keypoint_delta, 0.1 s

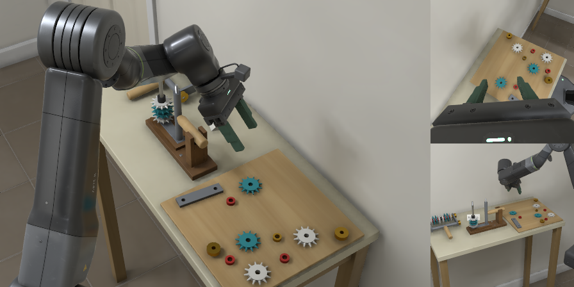R 60 922 979, 50 84 -21, -39 0 -92, 66. Camera 1102, 0 70 72, 100 0 0

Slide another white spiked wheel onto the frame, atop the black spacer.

R534524465501499495496499498
